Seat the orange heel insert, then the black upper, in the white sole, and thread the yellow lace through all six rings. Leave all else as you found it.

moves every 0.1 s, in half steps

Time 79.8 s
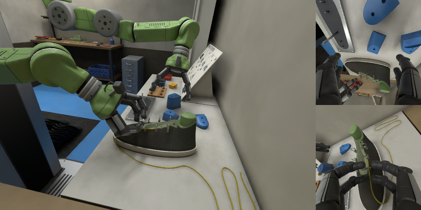C528 R492562337578561511478544413010t518487630i518513631m482513630r482487630e365518327 L516557385480590460597511477126t518574647i518426647m482426647r482574647e451500418

R526492489512504475500
R537498491506502487500
R539502492
R528508499
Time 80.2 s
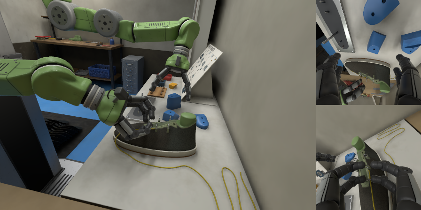C528 R499561335585551512482550415010t518487630i518513631m482513630r482487630e369521327 L516557385480590461597511477126t518574647i518426647m482426647r482574647e451500418

R515512503
R503516507
R500514508t500502500i500497500m500498500r500503500
R497508507t500505500i500495500m500495500r500505500
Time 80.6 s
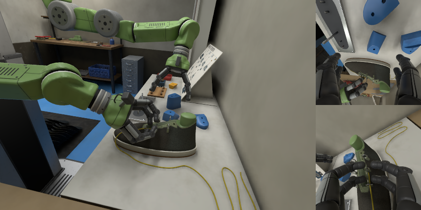C528 R501564336585551512482550415009t518487630i518512631m482512630r482487630e371522327 L515557385480590460597511477126t518574647i518426647m482426647r482574647e451500418

Ri500495500
Rt500504500i500495500m500495500r500505500
Rt500503500i500495500m500495500r500505500
Rt500503500i500495500m500495500r500505500
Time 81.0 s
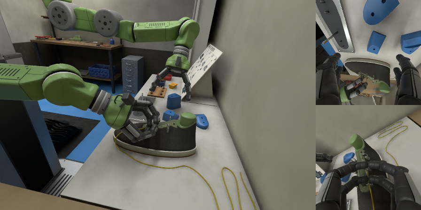C528 R501564337585551512482550415000t518493631i518506631m482507631r482493631e371522327 L516557385480590460597511477126t518574647i518426647m482426647r482574647e451500418

Rt500504500i500494499m500495500r500505500
R498496500496500501500t500505500i500494499m500494499r500506499
R498492500490500502500m500498498r500502498
R498486502484500503500t500506499
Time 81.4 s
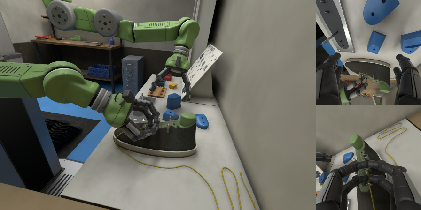C528 R501563337585553510481546413000t518494633i518506634m482507632r482493632e371522327 L515557385480590460597511477126t518574647i518426647m482426647r482574647e451500418

R498482502480500504500t500503497i500494495m500494496r500506496
R498486502480500504500t500505495i500490493m500491495r500510495
R496488503484500501500t500507494i500486491m500487493r500513493
Rt500508494i500486491m500486492r500514492
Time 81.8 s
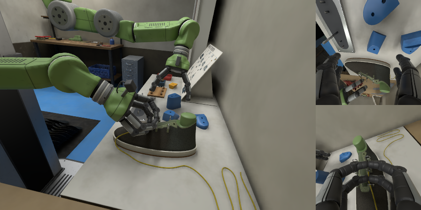C528 R501561337584555503481534408000t518494631i518505632m482506632r482494632e372521327 L516557385480590460597511477126t518574647i518426647m482426647r482574647e451500418

Ri500486491
Rr500514491
hold
hold
hold
R498498500
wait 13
R500498498
R502500498
